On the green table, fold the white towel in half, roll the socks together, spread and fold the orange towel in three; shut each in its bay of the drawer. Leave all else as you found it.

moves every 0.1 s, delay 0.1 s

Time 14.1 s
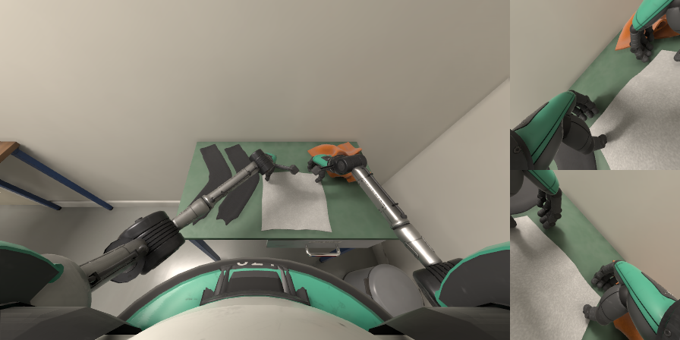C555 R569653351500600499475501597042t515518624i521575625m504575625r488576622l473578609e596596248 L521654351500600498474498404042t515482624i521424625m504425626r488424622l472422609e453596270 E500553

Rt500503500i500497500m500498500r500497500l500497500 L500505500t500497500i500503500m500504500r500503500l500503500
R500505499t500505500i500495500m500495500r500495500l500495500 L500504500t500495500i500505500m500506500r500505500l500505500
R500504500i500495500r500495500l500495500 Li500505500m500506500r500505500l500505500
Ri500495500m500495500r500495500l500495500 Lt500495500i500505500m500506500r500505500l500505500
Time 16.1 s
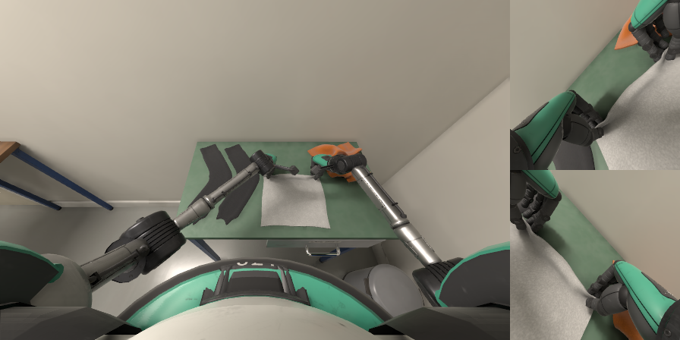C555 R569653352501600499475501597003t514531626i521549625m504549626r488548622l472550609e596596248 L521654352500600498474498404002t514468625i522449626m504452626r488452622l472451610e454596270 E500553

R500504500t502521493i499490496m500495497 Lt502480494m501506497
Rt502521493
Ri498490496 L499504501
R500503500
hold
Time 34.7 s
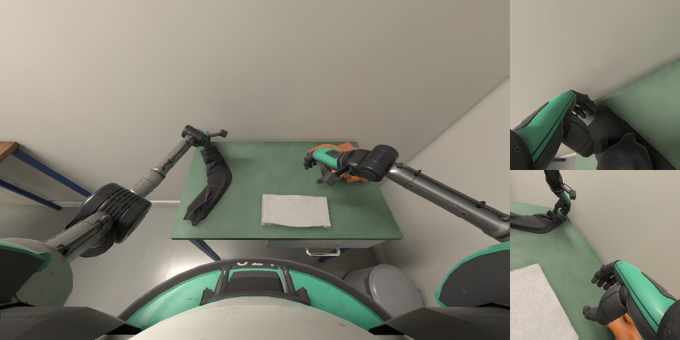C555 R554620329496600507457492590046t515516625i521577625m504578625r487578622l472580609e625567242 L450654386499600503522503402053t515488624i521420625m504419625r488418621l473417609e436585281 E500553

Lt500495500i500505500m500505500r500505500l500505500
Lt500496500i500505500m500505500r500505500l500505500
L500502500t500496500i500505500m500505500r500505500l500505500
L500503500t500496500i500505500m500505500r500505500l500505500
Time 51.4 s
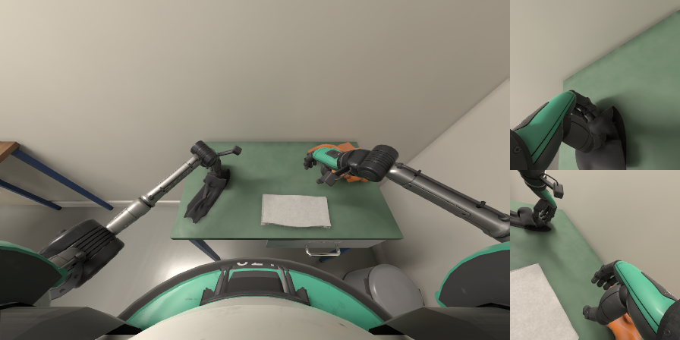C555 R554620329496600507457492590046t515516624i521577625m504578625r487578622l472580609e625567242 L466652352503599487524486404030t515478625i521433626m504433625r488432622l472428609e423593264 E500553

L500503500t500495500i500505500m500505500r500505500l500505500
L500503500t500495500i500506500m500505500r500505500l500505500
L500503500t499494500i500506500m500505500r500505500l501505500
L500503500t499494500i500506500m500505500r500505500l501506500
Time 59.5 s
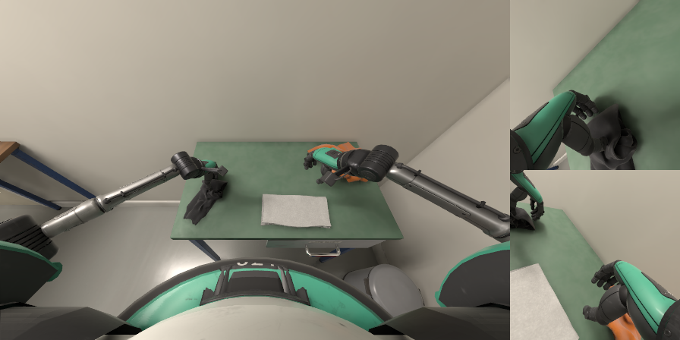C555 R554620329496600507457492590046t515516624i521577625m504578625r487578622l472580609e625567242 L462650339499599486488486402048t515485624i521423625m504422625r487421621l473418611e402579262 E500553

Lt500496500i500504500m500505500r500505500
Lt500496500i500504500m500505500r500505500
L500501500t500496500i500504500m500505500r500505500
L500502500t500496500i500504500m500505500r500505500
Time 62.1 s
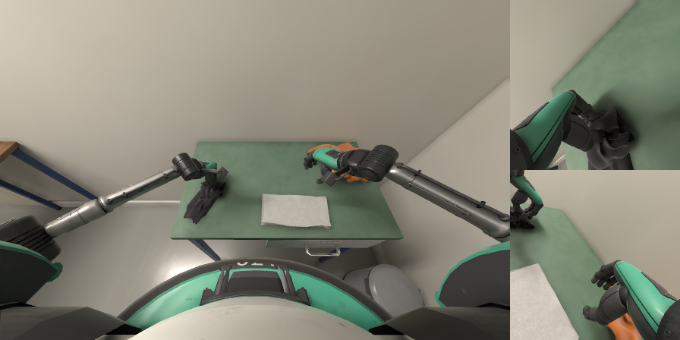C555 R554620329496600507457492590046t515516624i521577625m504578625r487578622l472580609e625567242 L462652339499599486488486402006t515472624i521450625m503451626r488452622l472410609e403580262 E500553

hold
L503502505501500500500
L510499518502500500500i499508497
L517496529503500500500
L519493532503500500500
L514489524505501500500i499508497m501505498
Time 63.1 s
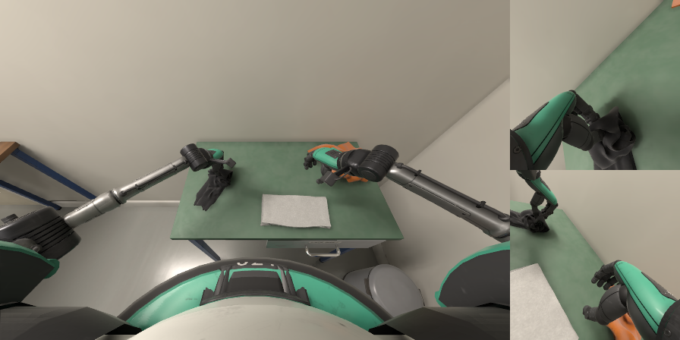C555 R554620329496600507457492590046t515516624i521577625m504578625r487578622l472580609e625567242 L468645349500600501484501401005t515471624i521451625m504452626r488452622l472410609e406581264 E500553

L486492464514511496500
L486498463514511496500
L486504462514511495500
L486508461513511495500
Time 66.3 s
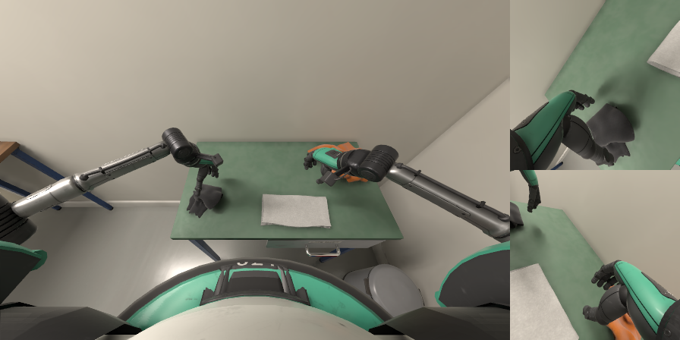C555 R554620329496600507457492590046t515516624i521577625m504578625r487578622l472580609e625567242 L463634327487593465469463412096t515512623i521394624m504394625r487393622l472395602e398569267 E500553

hold
hold
hold
hold
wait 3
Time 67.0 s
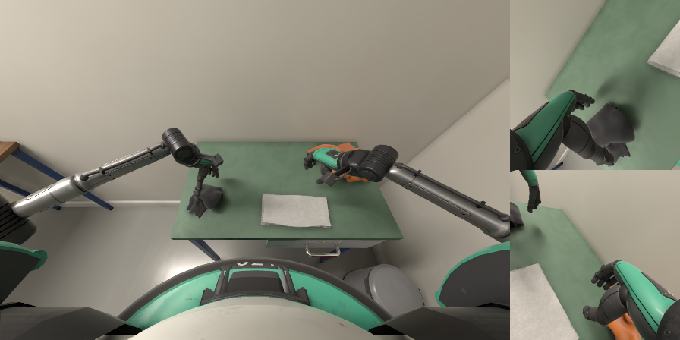C555 R554620329496600507457492590046t515516624i521577625m504578625r487578622l472580609e625567242 L463634327487593465469463412096t515512623i521394624m504394625r487393622l472395602e398569267 E500553

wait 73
L500516501503497499500
L500532503506495498500
L500540503508493497500
L499537503508493497500
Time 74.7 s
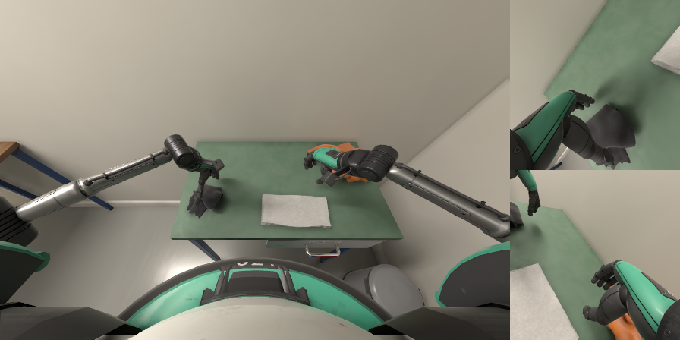C555 R554620329496600507457492590046t515516624i521577625m504578625r487578622l472580609e625567242 L463640328489594468472467410096t515512623i521394624m504394625r487393622l472395602e398571266 E500553

L500524501505496498500
hold
hold
L500500500
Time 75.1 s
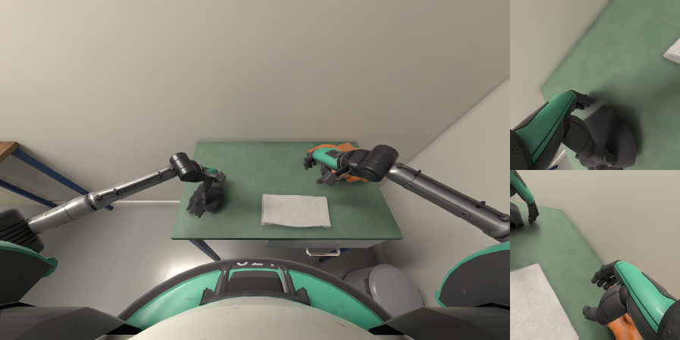C555 R554620329496600507457492590046t515516624i521577625m504578625r487578622l472580609e625567242 L463650329494597475477474406096t515512623i521394624m504394625r487393622l472395602e399575263 E500553

hold
Lt500490502i500503501m500504500r500503500l500502501
Lt500485502i500509501m500509500r500509500l500507504
Lt500483501i500511501m500512500r500511500l500508504
Lt499487500i500512500m500512500r500511500
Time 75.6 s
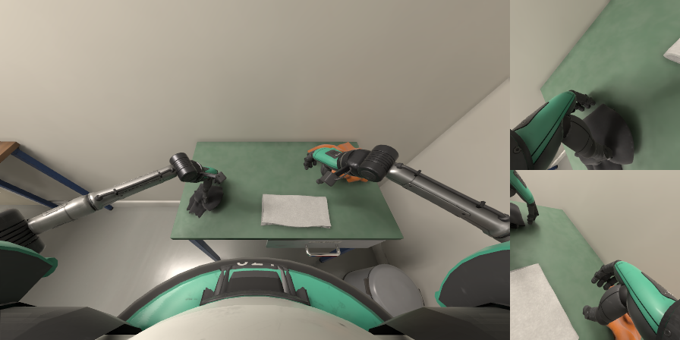C555 R554620329496600507457492590046t515516625i521577625m504578625r487578622l472580609e625567242 L463650329494597475477474406085t516501624i521401626m504400625r488399622l472400604e399575263 E500553

L500500500t499495500i500511500m500512500r500511500l501508503
Lt500496500i500501500m500501500r500507500
Lt500488500i500503500m500502500r500507500l500508502
Lt501482499i500505500m500502500
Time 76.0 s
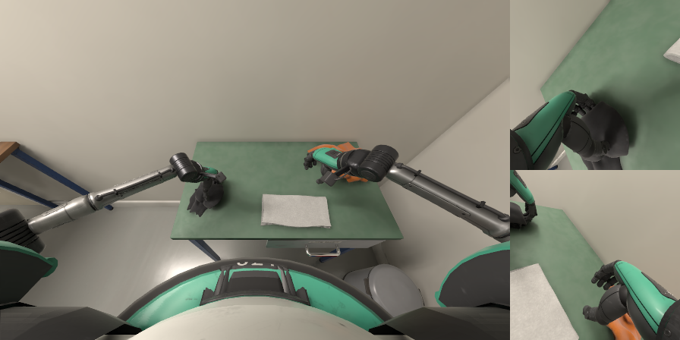C555 R554620329496600507457492590046t515516624i521577625m504578625r487578622l472580609e625567242 L463651329494597475477474406067t515492624i521410626m504410625r488411622l473409608e399575263 E500553

Lt501482498i500508500m500505500
Lt501487498i500507500m500505500r500503500l500503500
Lt500490498i500507499m500506499r500505500l500505500
Lt500493499i500507500m500506500r500507500l500506500
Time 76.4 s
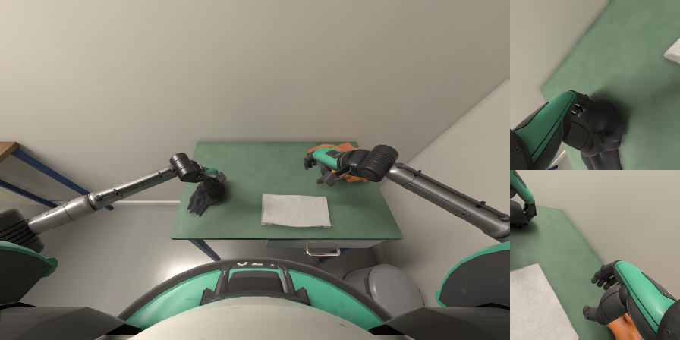C555 R554620329496600507457492590046t515516625i521577625m504578625r487578622l472580609e625567242 L463651329494597475477474406041t516473623i521418626m504415625r488416622l472415609e399575263 E500553

Lt500494499i500506499m500506499r500506500l500505500
Lt500494499i500505500m500506500r500506500l500505500
Lt500494499i500505499m500505500r500505500l500505500
Lt500495499i500505499m500504500r500505500l500504500
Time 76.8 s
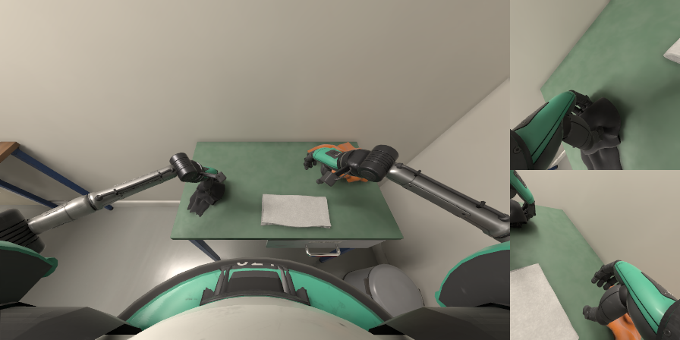C555 R554620329496600507457492590046t515516624i521577625m504578625r487578622l472580609e625567242 L463651329494597475477474406027t516466622i521425625m504422624r488423622l472422609e399575263 E500553

L500500500501500500500t500495500m500504500r500504500l500504500
L498498497507499498500t500495499i500504500m500504500r500504500l500503500
L497497493513499496500i500504500l500503500
L496496490517500495500t500495499i500505500m500503500r500503500l500503500
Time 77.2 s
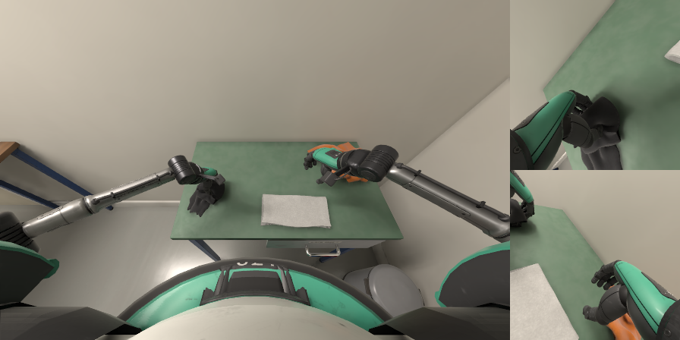C555 R554620329496600507457492590046t515516625i521577625m504578625r487578622l472580609e625567242 L462650329495598481477480405020t516463622i521429625m504427625r488428622l472426609e398575261 E500553

L496495489518500496500t500495499m500503500r500503500e484492476
L496495489519500496500l500502500
L497496490519500495500t500495498i500505499m500503499r500503500l500502500
L497497490518500495500t500495498m500503499l500503500
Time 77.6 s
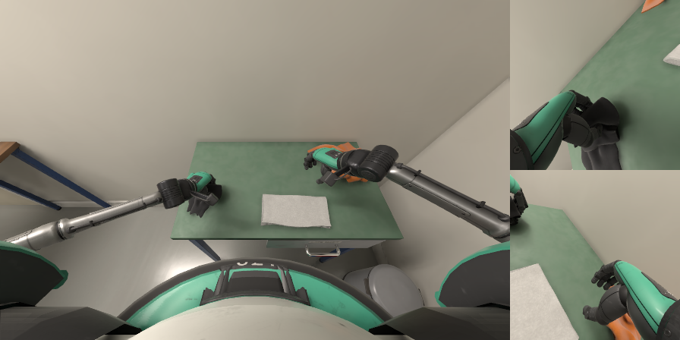C555 R554620329496600507457492590046t515516625i521577625m504578625r487578622l472580609e625567242 L461648326501600507477507403016t516461622i521430625m504429625r488431622l472429609e391572251 E500553

L496497490518499495500
L496498490519499495500t500495499
L496499490519500495500
L496501490519500495500
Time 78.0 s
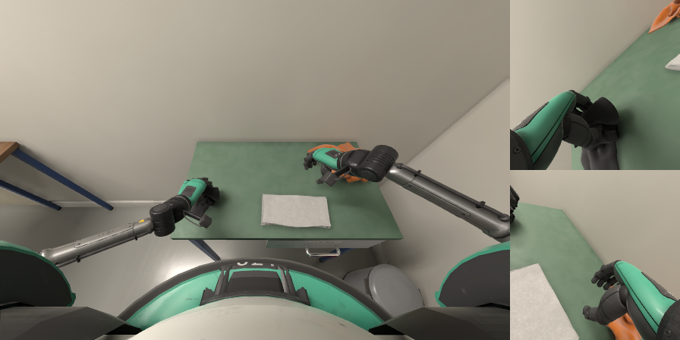C555 R554621329496600507457492590046t515516624i521577625m504578625r487578622l472580609e625567242 L460647322508594532479533408014t516461622i521431625m504431624r488433622l472432609e389572240 E500553

L496502491519500496500i500505499m500502500r500501500e504509477
L496503491519499496500t500495498
L495503491519499495500r500502499l501501500
L495504491518500495500t500494498i500505499m500503499
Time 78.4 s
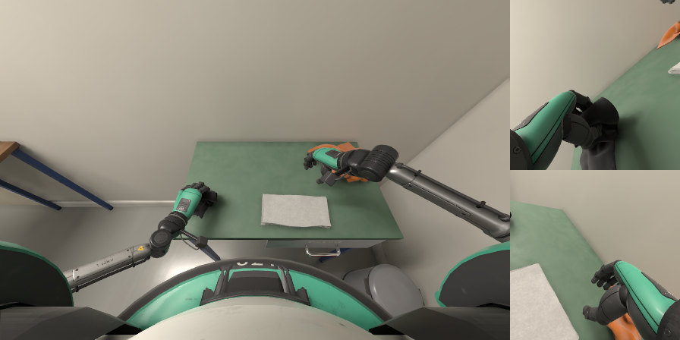C555 R554620329496600507457492590046t515516625i521577625m504578625r487578622l472580609e625567242 L458647319513582556481557420014t516460622i521431625m504431625r488433622l472432609e390575230 E500553

L496504491519500495500
L497504491519500495500
L497504491518500496500
L498503494513500497500t500499500i499503500m500501500r500499500l500498500
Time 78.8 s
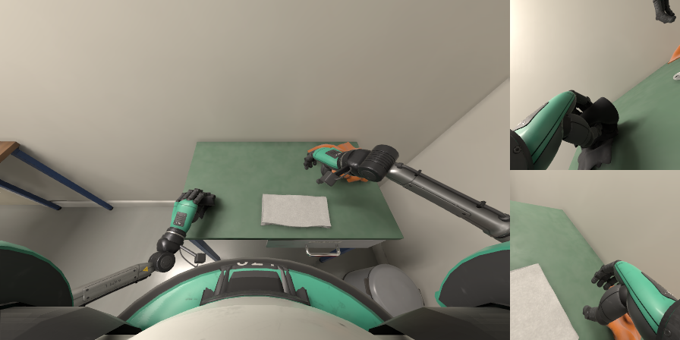C555 R554620329496600507457492590046t515516625i521577625m504578625r487578622l472580609e625567242 L457648316518564575486577438013t516460622i521431625m504431625r488434621l473433609e394580226 E500553

Lt499510502i500499500m500497500r500495500l500494501
Lt499519502i500495500m500495500r500492500l500491500
L500499500t499519502i500495500m500495500r500493500
Lt500515501i500495501
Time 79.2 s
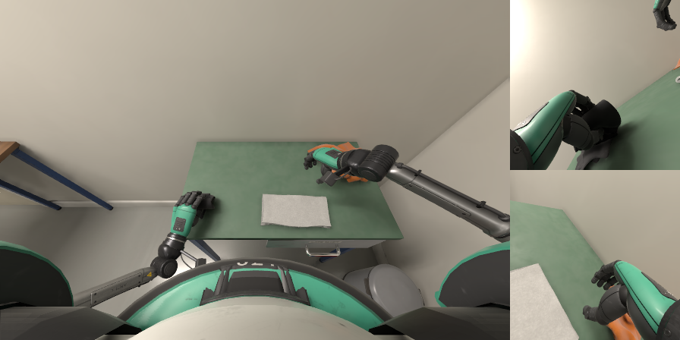C555 R554620329496600507457492590046t515516624i521577625m504578625r487578622l472580609e625567242 L456648315519557580487582445029t515473624i521428625m504428625r488428621l473426609e396583226 E500553

Lt500506500i500498500
Lt500502500
Lt500501500i500499500m500499501r500498500l500499500
L499494497495500501500t500508500i500494500m500493500r500493500l500495500
L497487493488500503500t500515500i500488500m500488500r500488500l500488500
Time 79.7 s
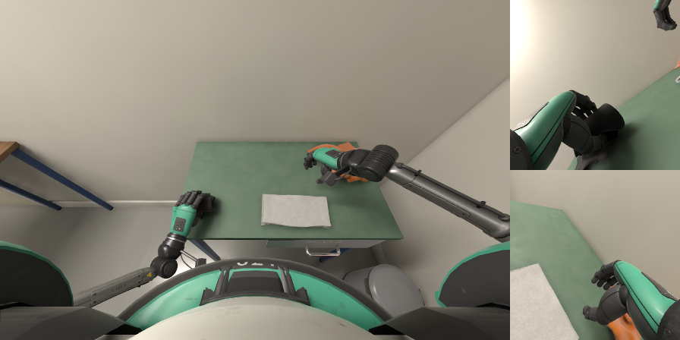C555 R554620329496600507457492590046t515516624i521577625m504578625r487578622l472580609e625567242 L456648315519557580487582445041t515481624i521425625m504426625r488425621l473423609e396583226 E500553

L497482492484500504500t500518500i500484500m500484500r500484500l500487499
L498482492483500504500t500515500i500484500m500484500r500484500l500487498
L500485497483500504500
L502489503483500505500
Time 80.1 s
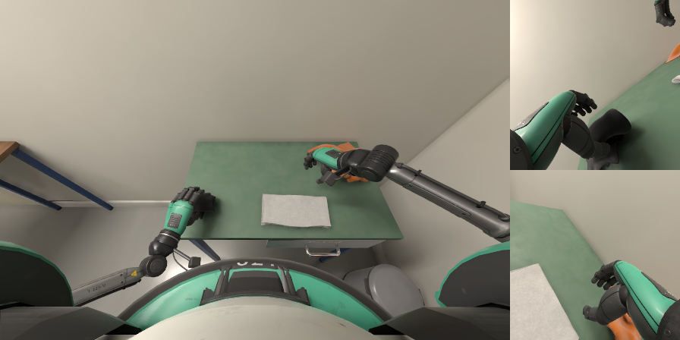C555 R554620329496600507457492590046t515516624i521577625m504578625r487578622l472580609e625567242 L455642312516572567484569429075t515499624i521408626m504409625r487408622l473409608e389572225 E500553

L503492508482500505500l500497499
L503493510482500504500
L503494510481500504500
L503495511481500505500
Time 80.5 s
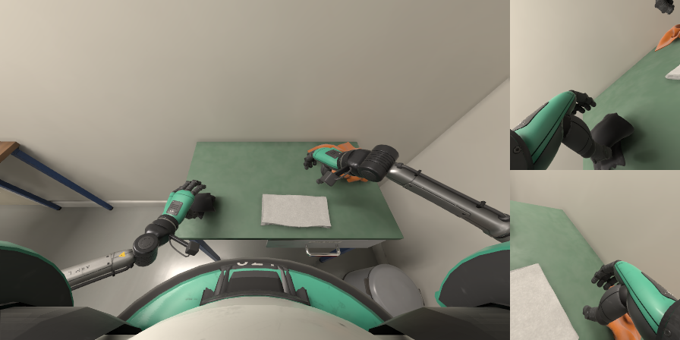C555 R554620329496600507457492590046t515516625i521577625m504578625r487578622l472580609e625567242 L456639313511588547480548415084t515503624i521404625m504404625r487403622l472403606e385566229 E500553

L503495511481500505500
L503496511482500504500
L503497507487501503500
hold
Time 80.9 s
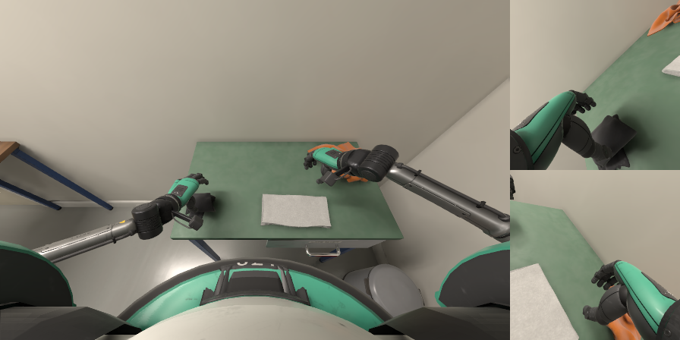C555 R554620329496600507457492590046t515516625i521577625m504578625r487578622l472580609e625567242 L457638317505597522478523405084t515503624i521404625m504404625r487403622l472403606e384565237 E500553

L500499499
hold
hold
hold
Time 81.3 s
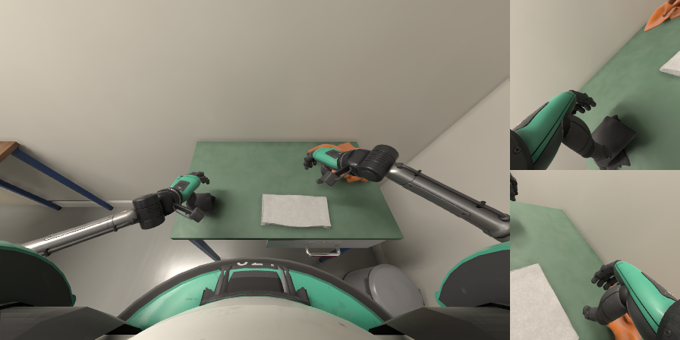C555 R554620329496600507457492590046t515516624i521577625m504578625r487578622l472580609e625567242 L457637318504598517477518404084t515503624i521404625m504404625r487403622l472403606e385565239 E500553

L521498499498499500500t500495500i500504500m500505500r500505500l500504502
L542496498496498500500i500505500
L553494497496498501500t500495500i500505500m500505500r500505500l500504502e530542518
L552494497496498501500t500495500i500505500m500505500r500505500l500504502
